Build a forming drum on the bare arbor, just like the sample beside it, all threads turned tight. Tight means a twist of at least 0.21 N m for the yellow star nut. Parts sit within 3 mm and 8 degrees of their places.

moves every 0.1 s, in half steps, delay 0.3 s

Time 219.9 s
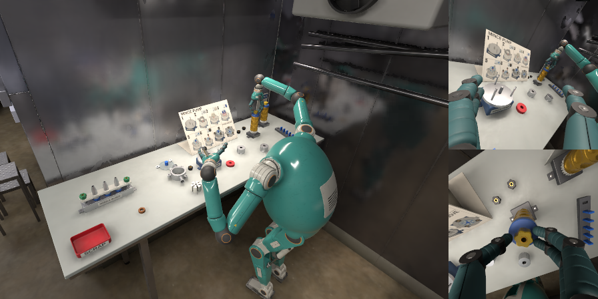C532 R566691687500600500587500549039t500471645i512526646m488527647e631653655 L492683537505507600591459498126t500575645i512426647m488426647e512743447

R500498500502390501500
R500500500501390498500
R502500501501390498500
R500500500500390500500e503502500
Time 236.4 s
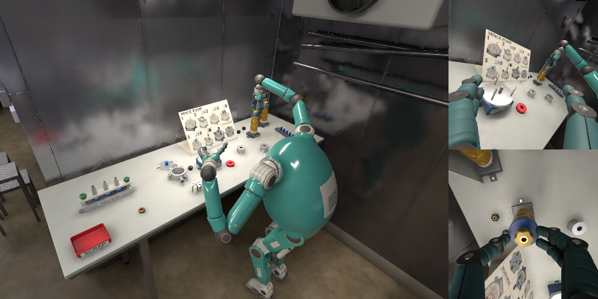C532 R566692687500600499553500415041t500470645i512528647m488528647e631657656 L493683537505507600591459498126t500575645i512426647m488426647e512743447

R500500500500514500500t500511500i500488500m500488500
R500500500500526500500t500504498i500498499m500498499
R500500500500556500500t500512494i500493496m500492496
R500502500500586500500t500521490i500487493m500486493
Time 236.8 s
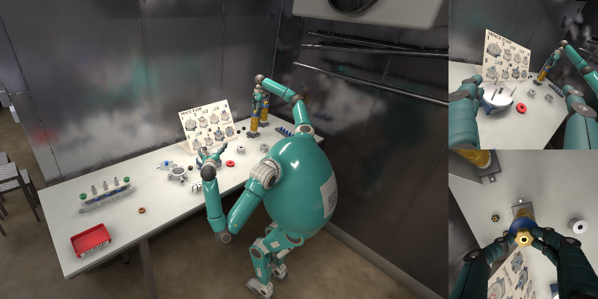C532 R566692687500600500548500412022t500479646i512518647m488519647e631657656 L492683537505507600591459498126t500575645i512426647m488426647e512743447

R498500499499598502500t500521490i500486494m500485493e501492498
R498498499499600502500t500520492i500486495m500485494
R498498499499600502500t500516494i500489497m500487496
R498498499499602502500t500518493i500487496m500485495
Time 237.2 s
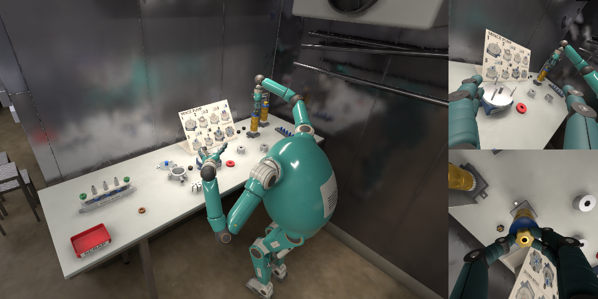C532 R566692688500600500494500400020t500481645i512517645m488518646e631657656 L493683537505507600591459498126t500575645i512426647m488426647e512743447

R496498499500602500500t500521491i500485495m500484494
R496498499500600500500t500522490i500485494m500483493e500492497
R496498499499600502500
R496498502499602502500
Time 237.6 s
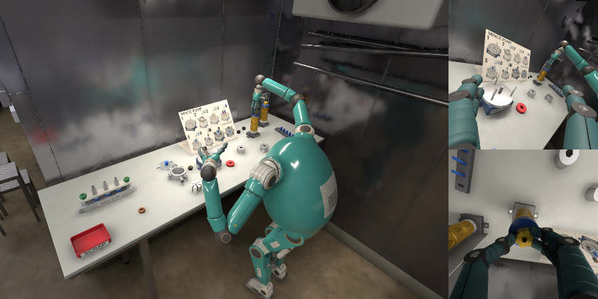C532 R567692687499600500434499424020t500481645i512517646m488518646e632657656 L493683537505507600591459498126t500575645i512426647m488426647e512743447

R496498502499602502500
R496498502499600502500
R496498502500600500500e501490496
R495498504500602500500
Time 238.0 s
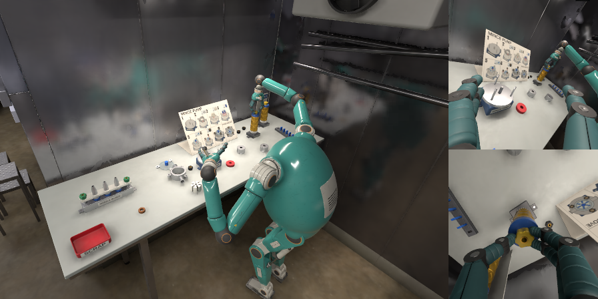C532 R567692687500600500401500490019t500481645i512516646m488518646e632656656 L493683537505507600591459498126t500575645i512426647m488426647e512743447

R495498504502602501500
R497498505500602503500
R498498503500602503500
R498498503500596500500
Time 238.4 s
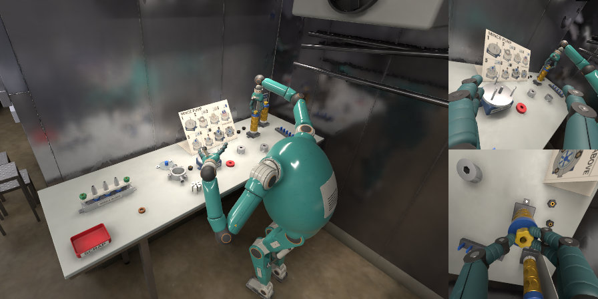C532 R567692687501600500426500568019t500480645i512516646m488517646e631655655 L493683537505507600591459498126t500575645i512426647m488426647e512743447

R499498504500576500500
R499496504500558500500e500494497
R499496504502548501500
R499498504502544501500
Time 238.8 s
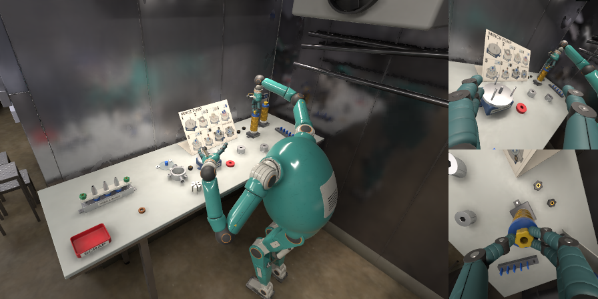C532 R566692687501600500485500599019t500480645i512516646m488517646e631655655 L492683537505507600591459498126t500575645i512426647m488426647e512743447

R499498504502544501500
R499496504500544500500
R500496503500544500500
R500498503500546500500
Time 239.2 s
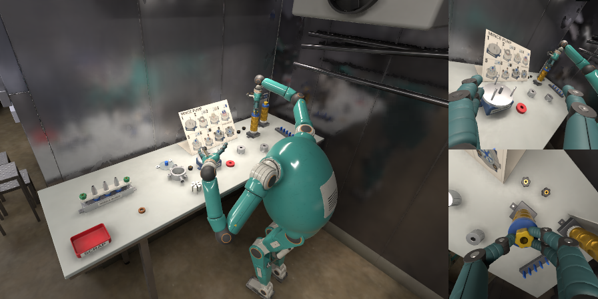C532 R566692687501600500519500598019t500481645i512516646m488517646e631654655 L493683537505507600591459498126t500575645i512426647m488426647e512743447

R500498503502546501500e502490497
R500496503500544500500
R502496501500544500500
R502496501500544500500
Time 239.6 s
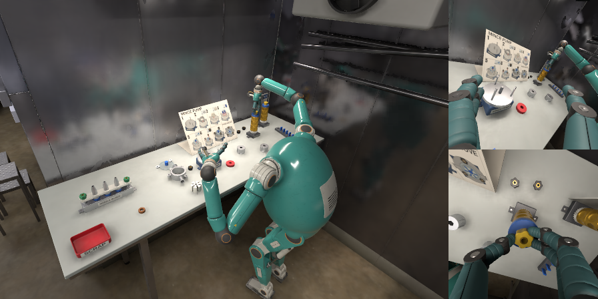C532 R566692687501600500550499587018t500481645i512515645m488518646e631654655 L492683537505507600591459498126t500575645i512426647m488426647e512743447

R502496501499544502500i500488495m500482493
R502496501499544502500
R503496500500534500500
R501498498500522500500
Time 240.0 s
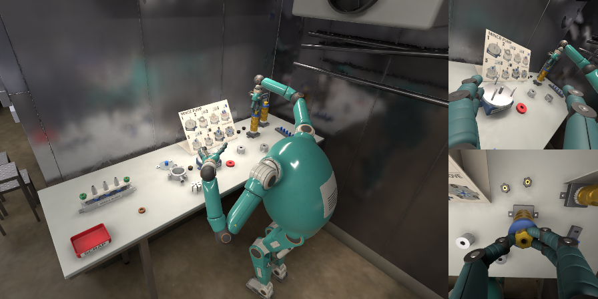C532 R566692687501600500575500567018t500481645i512514645m488518646e631653655 L492683537505507600591459498126t500575645i512426647m488426647e512743447

R501498498500516500500i500490496
R501496498500516500500
R501496498500516500500
R501498498500516500500
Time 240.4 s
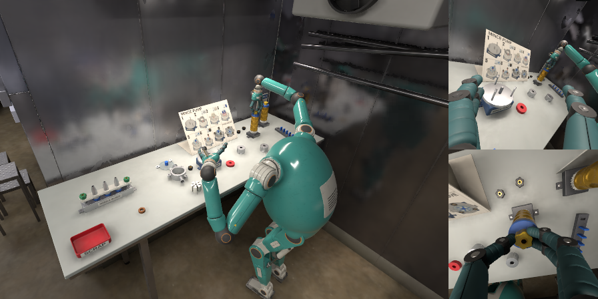C532 R566692688500600500586500551018t500481644i512514645m488519646e631653655 L492683537505507600591459498126t500575645i512426647m488426647e512743447

R502498497500516500500
R502498497500516500500
R502498497500516500500
R502498497500516500500t500521491m500480492
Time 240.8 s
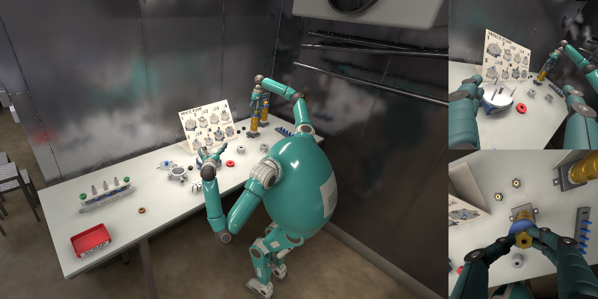C532 R566692688500600500590500543018t500482644i512514645m488519646e631653655 L492683537505507600591459498126t500575645i512426647m488426647e512743447

R501498498500494500500
hold
hold
R501500498500502500500
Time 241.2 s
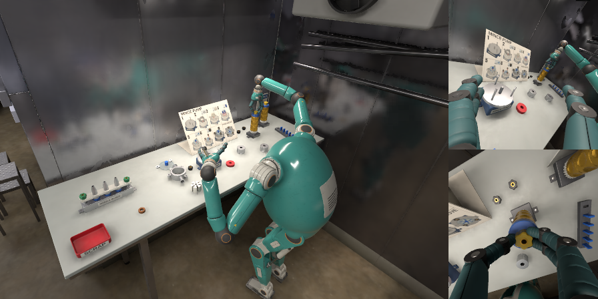C532 R566692688500600500593500538018t500482644i512513645m488519646e631653655 L492683537505507600591459498126t500575645i512426647m488426647e512743447

hold
R501498498t500512496i500495498m500488496
R501494498t500501500i500499500m500499500
R501490498t500499500i500501500m500501500
R501484498t500498500i500503500m500503500
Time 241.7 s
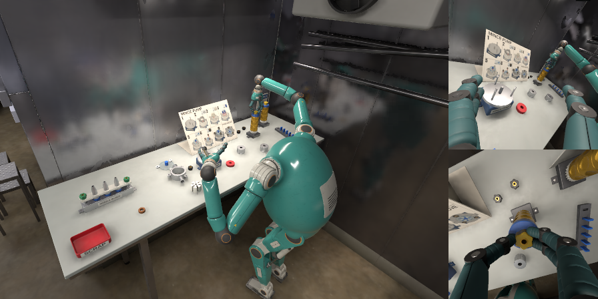C532 R566692688500600500592500539018t500482644i512514645m488519646e631653655 L492683537505507600591459498126t500575645i512426647m488426647e512743447

R501474498t500497499i500504499m500503499
R501460496t500493500i500510500m500507500
R508454486502500501500t500484500i500519500m500515500
R520458465508500503500t500478500i500525501m500522500
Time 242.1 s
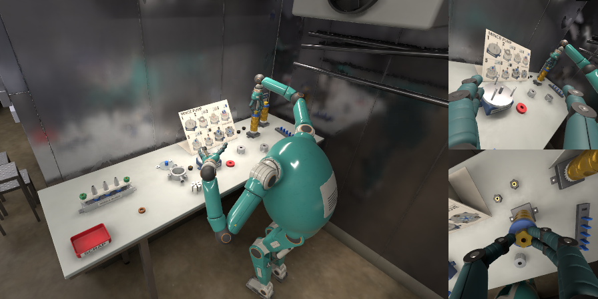C532 R566690688500600500592500539022t500479645i512516646m488521646e631653655 L492683537505507600591459498126t500575645i512426647m488426647e512743447

R533468443514500508500t500479500i500523501m500520500
R542480424517500510500
R545488419517500510500
R544492421516500509500
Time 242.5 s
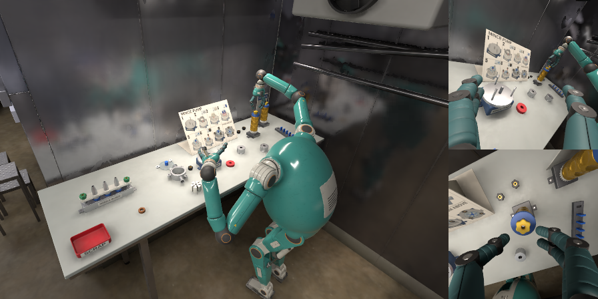C532 R569681683498600504592500539059t500461645i512536646m488538646e638650653 L492683537505507600591459498126t500575645i512426647m488426647e512743447

R538494429514500508500
R532496442511500508500i500501500
R524496456508500506500
R516498470505500503500
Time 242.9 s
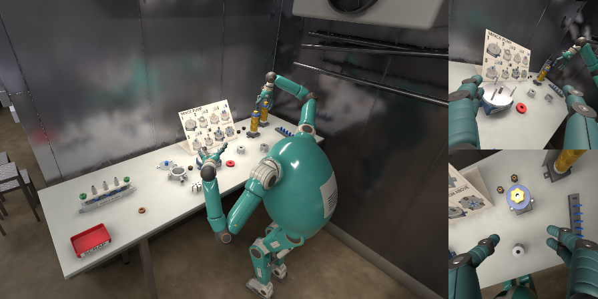C532 R578678666491598518592502539078t500452645i512547647m488547646e655651649 L492683537505507600591459498126t500575645i512426647m488426647e512743447

R508498481
R503500492500500500500
R501500498500500500500
hold
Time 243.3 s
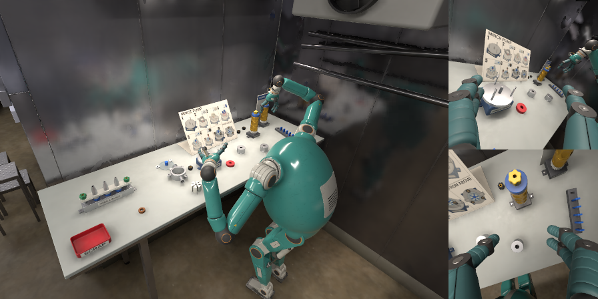C532 R583677657487596524592503539078t500452645i512547647m488547646e660651646 L493683537505507600591459498126t500575645i512426647m488426647e512743447

hold
hold
hold
hold
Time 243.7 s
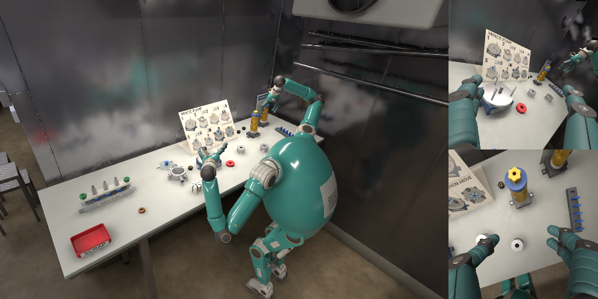C532 R583677657487596524592503539078t500452645i512547647m488547646e661651646 L492683537505507600591459498126t500575645i512426647m488426647e512743447

hold
hold
hold
hold
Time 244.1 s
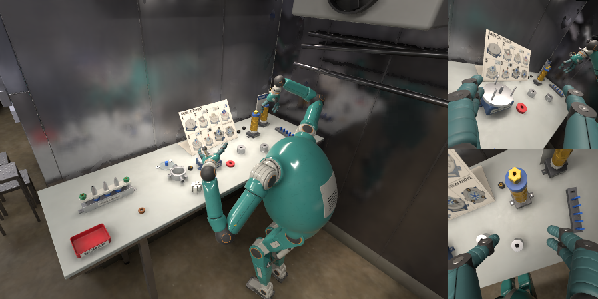C532 R583677657487596524592503539078t500452645i512547647m488547646e661651646 L492683537505507600591459498126t500575645i512426647m488426647e512743447

hold
hold
hold
hold
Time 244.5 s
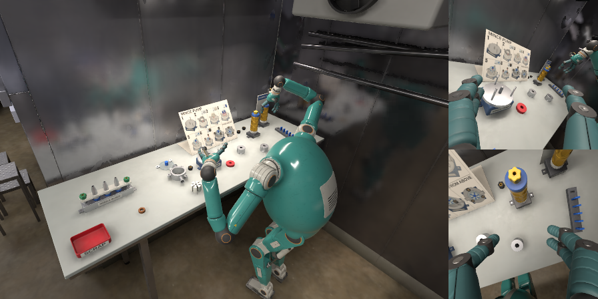C532 R583677657487596524592503539078t500452645i512547647m488547646e661651646 L492683537505507600591459498126t500575645i512426647m488426647e512743447

done
